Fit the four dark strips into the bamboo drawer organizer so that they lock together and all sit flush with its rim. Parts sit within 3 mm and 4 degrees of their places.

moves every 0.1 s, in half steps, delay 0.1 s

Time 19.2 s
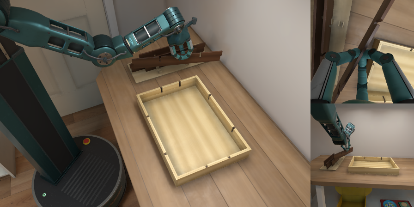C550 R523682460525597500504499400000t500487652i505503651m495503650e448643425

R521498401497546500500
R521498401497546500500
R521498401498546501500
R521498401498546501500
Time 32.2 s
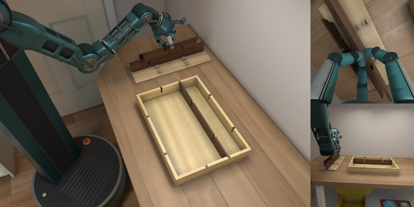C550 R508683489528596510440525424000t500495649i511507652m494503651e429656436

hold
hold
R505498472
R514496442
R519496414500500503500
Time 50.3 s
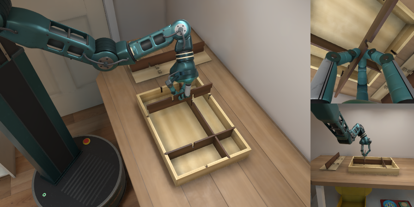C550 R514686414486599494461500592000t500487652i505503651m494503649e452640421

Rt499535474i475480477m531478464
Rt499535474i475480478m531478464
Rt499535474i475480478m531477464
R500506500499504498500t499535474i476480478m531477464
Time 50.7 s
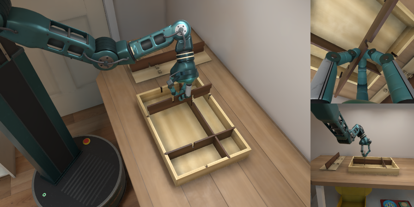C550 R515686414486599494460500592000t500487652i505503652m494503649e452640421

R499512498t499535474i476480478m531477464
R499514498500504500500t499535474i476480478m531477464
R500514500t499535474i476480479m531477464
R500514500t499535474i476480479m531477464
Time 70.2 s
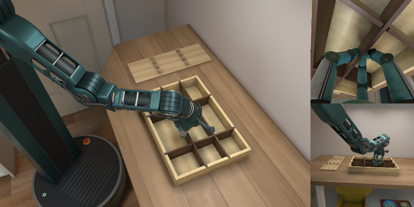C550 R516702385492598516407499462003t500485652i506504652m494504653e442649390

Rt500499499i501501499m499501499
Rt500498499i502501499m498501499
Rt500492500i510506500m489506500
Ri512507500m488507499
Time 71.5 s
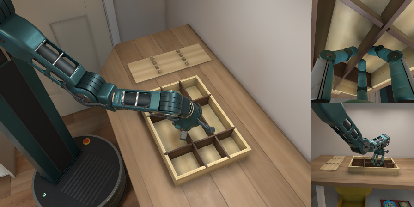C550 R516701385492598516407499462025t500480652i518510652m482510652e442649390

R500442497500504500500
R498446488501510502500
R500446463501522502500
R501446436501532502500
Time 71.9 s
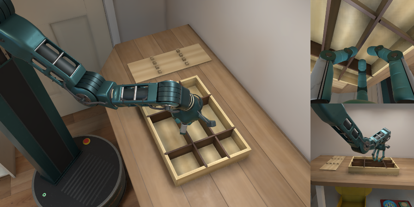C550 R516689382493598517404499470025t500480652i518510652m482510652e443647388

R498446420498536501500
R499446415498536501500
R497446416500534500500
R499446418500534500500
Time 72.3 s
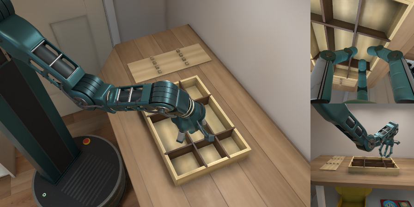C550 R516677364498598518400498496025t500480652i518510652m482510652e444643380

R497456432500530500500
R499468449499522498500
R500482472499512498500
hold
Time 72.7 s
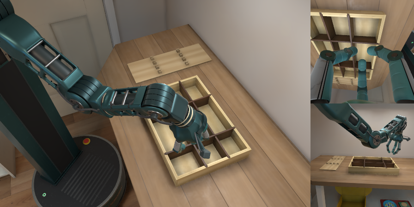C550 R516670353502598518401499513025t500480652i518510652m482510652e445639375

R500500500
hold
hold
hold
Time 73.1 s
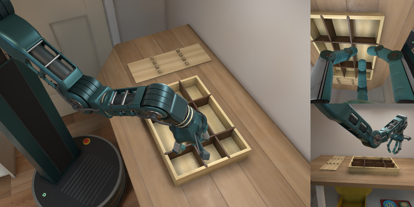C550 R516670353502598518401499514025t500480652i518510652m482510652e445639375

hold
hold
hold
hold
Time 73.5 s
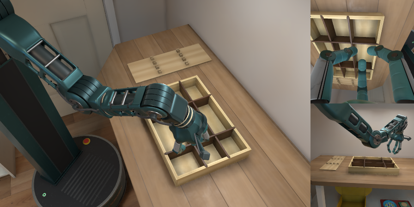C550 R516670353502598518401499513025t500480652i518510652m482510652e445639375

done
